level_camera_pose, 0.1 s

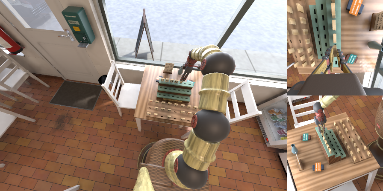R 375 791 650, 0 100 -1, 17 1 99, 11. Base. Camera 1757, 0 86 50, 100 0 0
R594698413500600499517501599011 B500500500

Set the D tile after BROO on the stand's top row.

R594698413500600499517501599000
